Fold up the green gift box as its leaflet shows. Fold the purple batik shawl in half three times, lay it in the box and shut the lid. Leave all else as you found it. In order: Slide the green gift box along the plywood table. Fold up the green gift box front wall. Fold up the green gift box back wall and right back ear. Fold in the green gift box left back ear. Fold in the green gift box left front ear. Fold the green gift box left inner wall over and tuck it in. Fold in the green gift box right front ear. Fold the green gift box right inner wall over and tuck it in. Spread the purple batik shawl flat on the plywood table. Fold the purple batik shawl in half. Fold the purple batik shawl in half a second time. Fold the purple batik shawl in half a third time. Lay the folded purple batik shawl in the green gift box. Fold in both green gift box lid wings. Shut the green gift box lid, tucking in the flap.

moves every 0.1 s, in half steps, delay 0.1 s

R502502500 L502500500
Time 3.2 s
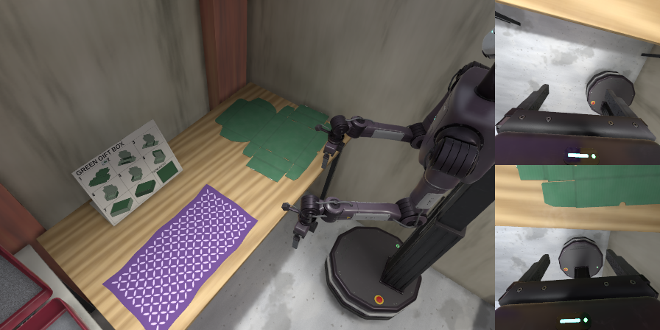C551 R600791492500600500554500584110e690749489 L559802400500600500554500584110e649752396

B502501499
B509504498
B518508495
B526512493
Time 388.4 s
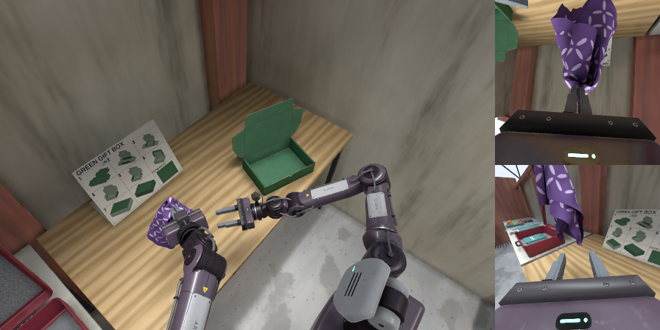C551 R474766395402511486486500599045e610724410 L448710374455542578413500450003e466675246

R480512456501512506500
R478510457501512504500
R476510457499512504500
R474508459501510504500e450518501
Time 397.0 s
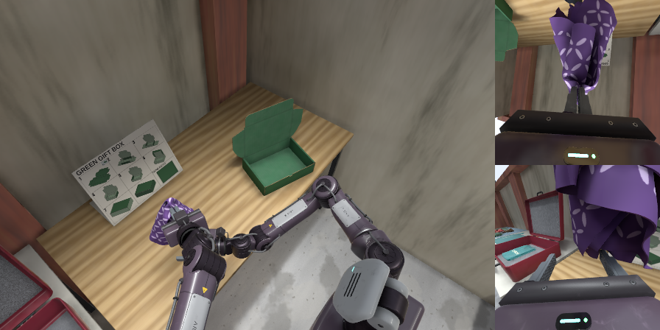C551 R444768373400505504504500600085e574735406 L448710374455542578413500450003e466675246

R553508507500496500500
R552506511500496500465e542490510
R551504519500496500500e546486510
R548502524500494502500e547490508
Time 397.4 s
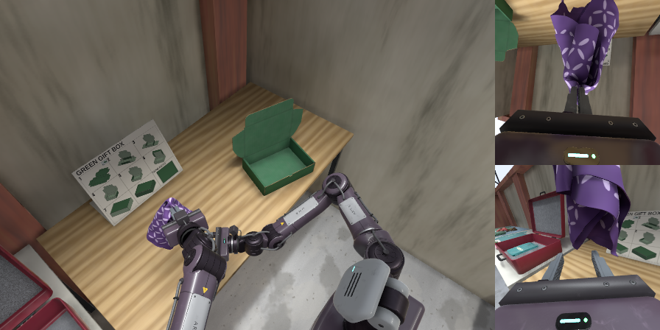C551 R455770375400506501501500600047e584734409 L448710374455542578413500450003e466675246

R545500530500494502500e549490505
R541498533500492500500e547486504
R539500535500490500500
R537500537500490500500
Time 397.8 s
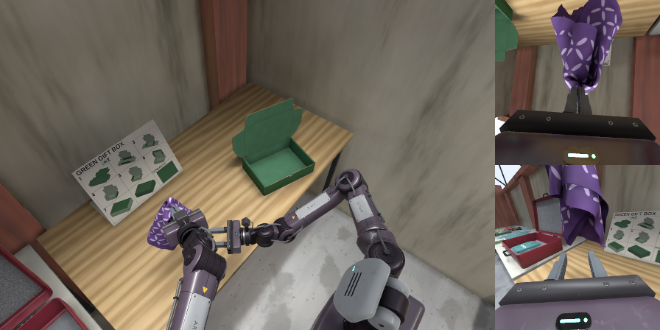C551 R465770382400505496496500600041e596730411 L448710374455542578413500450003e466675246

R532500542500492500500
R526498543500492500500
R518496546502490498500
R511496547502490498500
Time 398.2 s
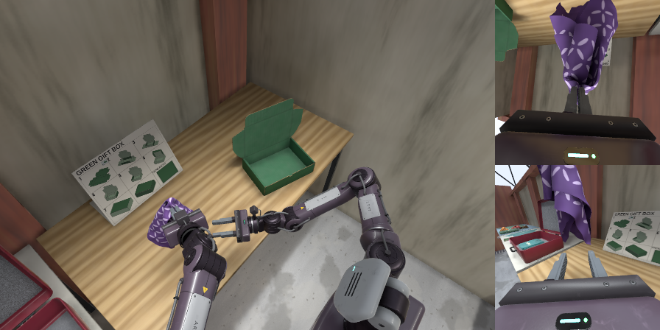C551 R472769391401505490490500599041e605728410 L448710374455542578413500450003e466675246

R505496540500492498500
R502498526500494498500
R502498514
hold
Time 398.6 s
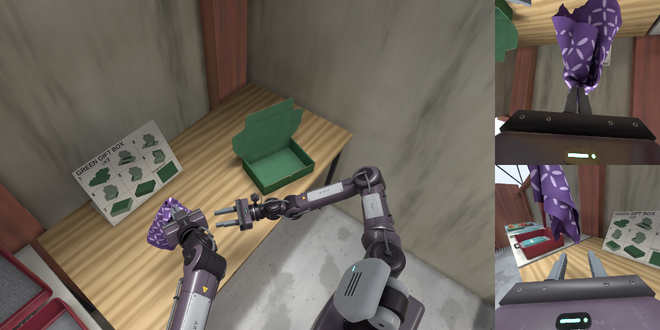C551 R473768400402507483483500599041e608726410 L448710374455542578413500450003e466675246

hold
hold
hold
hold
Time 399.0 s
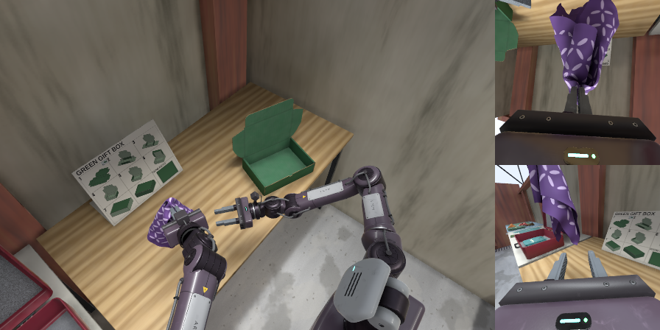C551 R473768401402507483483500599041e608726410 L448710374455542578413500450003e466675246

hold
hold
hold
hold
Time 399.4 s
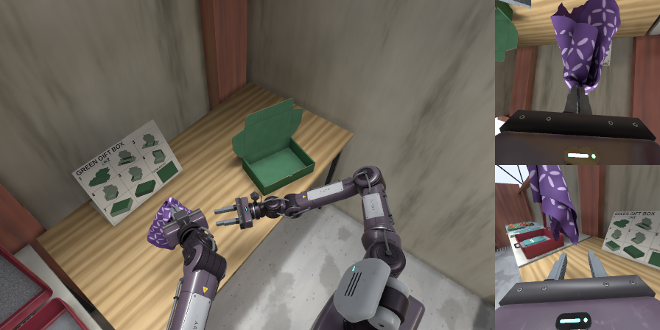C551 R473768401402507483483500599041e608726410 L448710374455542578413500450003e466675246

hold
hold
hold
hold
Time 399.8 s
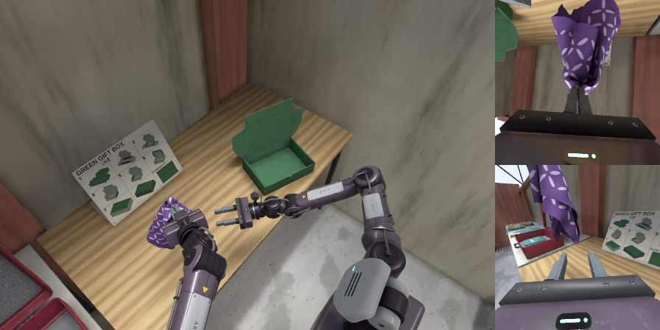C551 R473768401402507483483500599041e608726410 L448710374455542578413500450003e466675246

hold
hold
hold
hold
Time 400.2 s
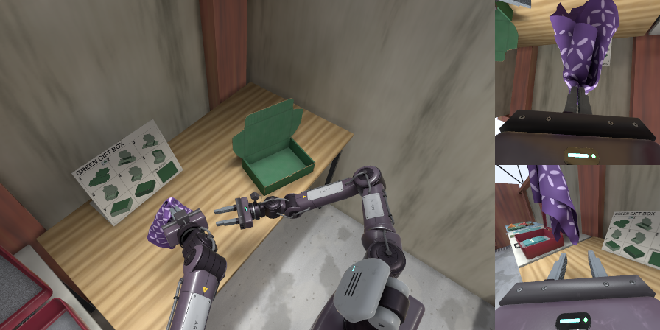C551 R473768401402507483483500599041e608726410 L448710374455542578413500450003e466675246

hold
hold
hold
hold
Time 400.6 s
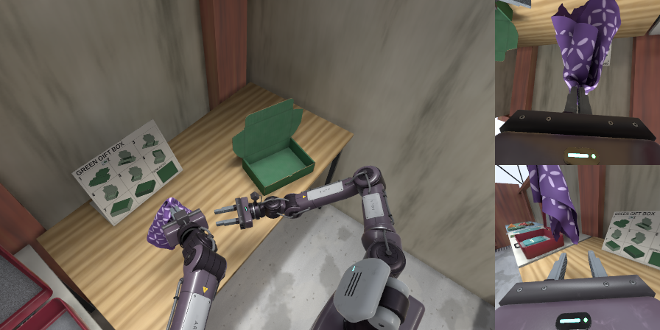C551 R473768401402507483483500599041e608726410 L448710374455542578413500450003e466675246

hold
R497500494500504500522e492498501
R491500491500510500500e488500502
R486500486500518502500e484504502
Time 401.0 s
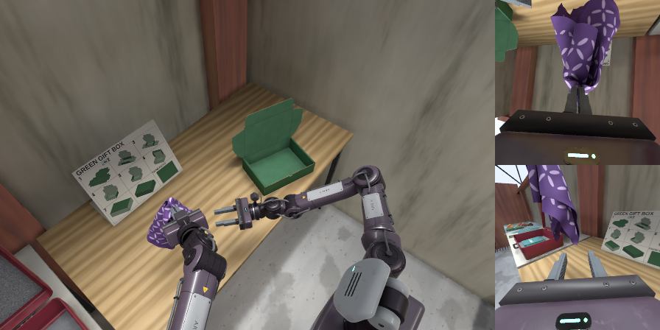C551 R472768400401507487487500599041e607726410 L448710374455542578413500450003e466675246

R483502482500524500500
R479502481502526500500
R473500482502524500500
R462500485500524500500
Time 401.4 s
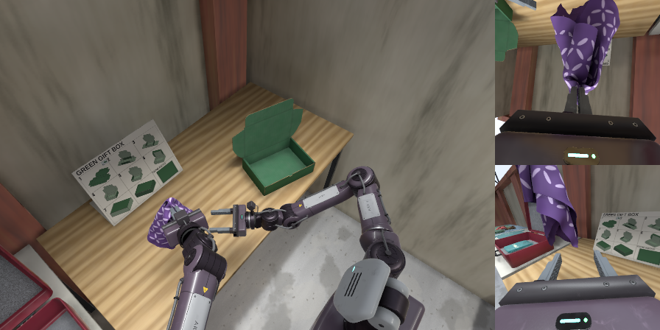C551 R468768397400507503503499600063e603728411 L448710374455542578413500450003e466675246

R452498490500522502500
R443500500500518500500e435508497
R443500508500512500500e437504495 Le502496500
R453498509500508500500
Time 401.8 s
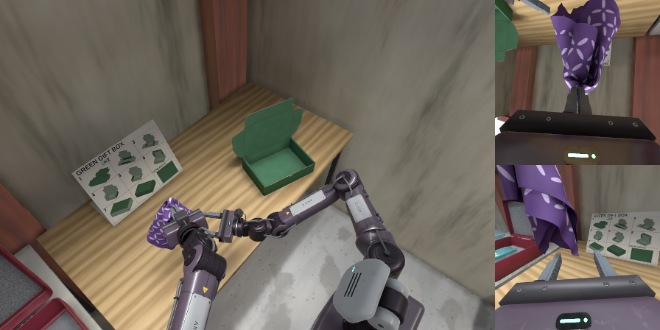C551 R457768396402507518518500598063e591731410 L448710374455542578414500450003e466675246

R467500507
R484500504500502500500
hold
hold
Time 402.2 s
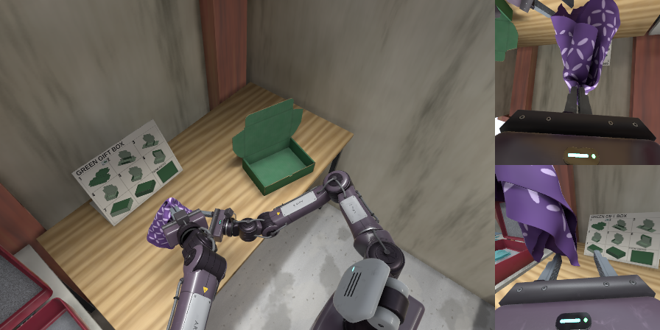C551 R450768397402507521521500598063e583732409 L448710374455542578413500450003e466675246

R502500498
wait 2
R505502495500500500460
R509502493500500500460
R507502495500500500460
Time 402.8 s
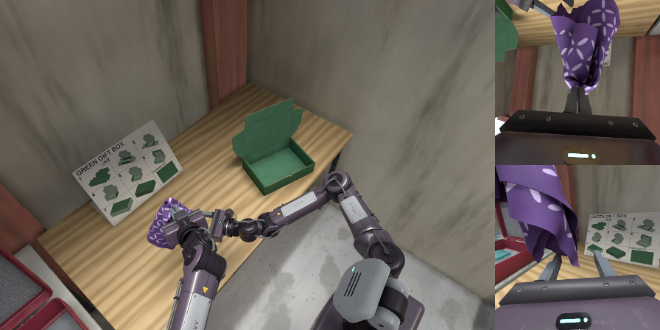C551 R451768397402507520521500598063e583732409 L448710374455542578413500450003e466675246

hold
hold
R500502500500500500460
R502500498500500500462
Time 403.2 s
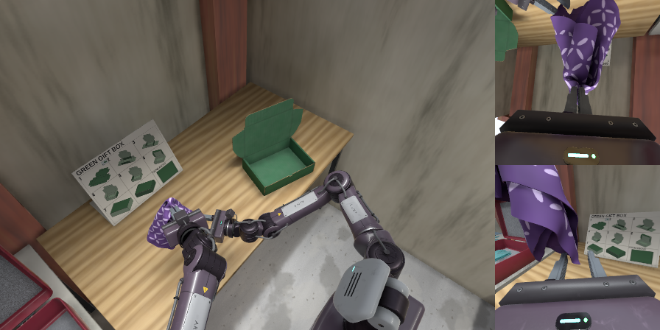C551 R451768397402507521521500598024e584732409 L448710374455542578413500450003e466675246

R502500498
hold
hold
hold
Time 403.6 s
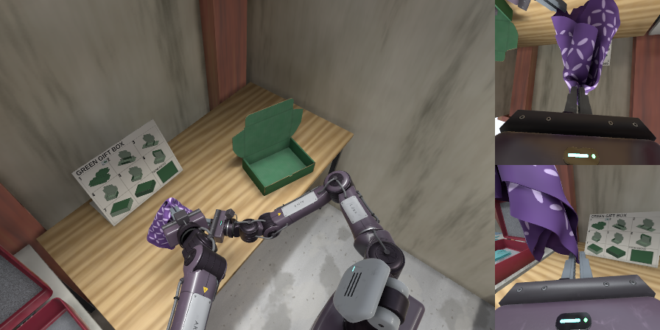C551 R451768397402507521521500598002e584732409 L448710374455542578413500450003e466675246

hold
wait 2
R510492501512498498500 L499504490507500491500
R519482503523494495500 L498506484512498482500
R523478503527492494500 L499506480513498480500
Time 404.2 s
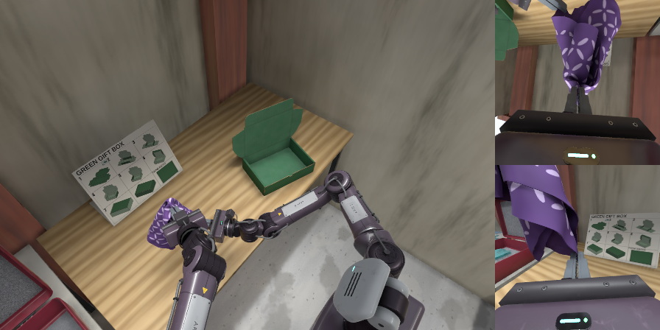C551 R452767397402507520520496598002e585731410 L448711373456542579414503450003e465676245

R523480505527492494500 L499506480513496480500
R523480505528492496500e521474505 L500506482513496478500
R523480505528492496500 L500508482513498476500e490524471
R523478503529492494500 L499508480513498476500e492522471
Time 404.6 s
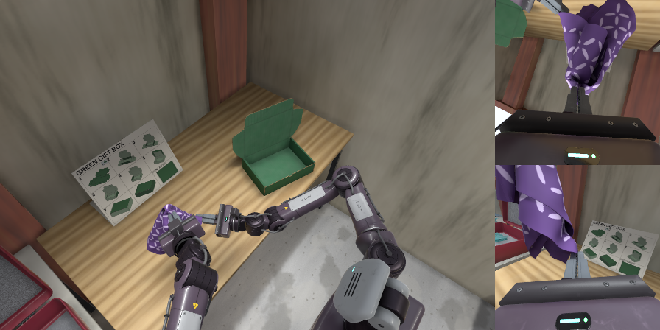C551 R457763398402507516514475596002e590726411 L448712369460541582417522449003e463681238

R524476501530492496500 L501508480515496476500
R524480501530492496500 L501510480513496476500
R523478503530492496500 L501508482513498476500
R525476503530492496500 L501510482513498474500
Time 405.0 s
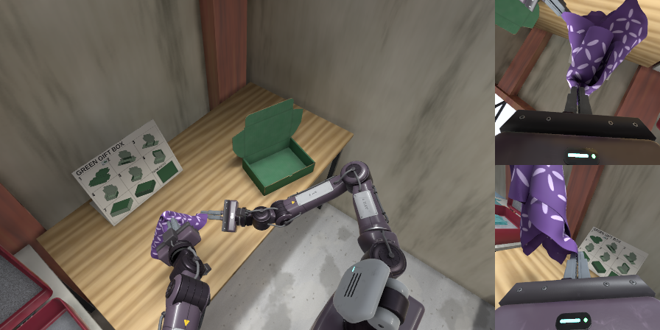C551 R462758399401507511507454588002e597721411 L447714365466539585425543450003e461687231

R524478499530492496500 L501510482513496474500
R524476499532492498500 L503510481511496474500
R524476499532490498500 L503510481511498474500
R524476499532490498500 L503514481510498472500
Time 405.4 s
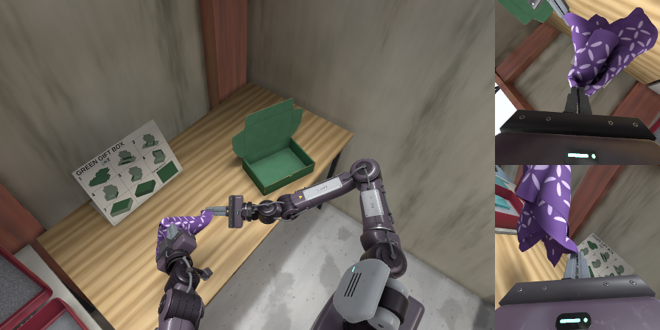C551 R467752399401508507500434575002e604717411 L447716362471537588436561453003e460693226

R523476495532490498500e536496495 L504512483512498472500
R523476495532492500500e536500495 L504512483510498470500
R523476495532492500500 L506512483510498470500
R522474495532490500500 L508514483510496470500
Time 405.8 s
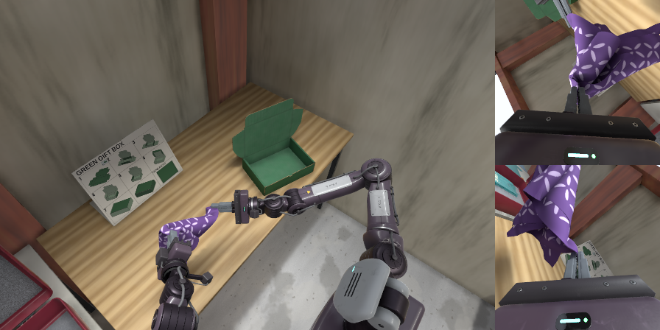C551 R472747399400508502495418556002e612716410 L448718358478536591452577458003e460699220

R521474491532490500500 L508514483508496471500
R523474491532490500500 L508514485508498471500
R523474491533490502500 L510514484508498471500
R521474489535490501500 L510514484508498469500
